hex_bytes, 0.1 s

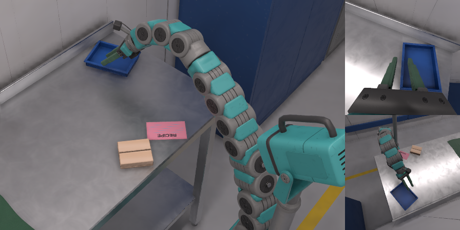R -166 1212 1397, -65 72 24, 34 0 94, 30. Camera 2077, 4 73 68, 100 -5 0

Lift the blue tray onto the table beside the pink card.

7DD81B8588008008009FF
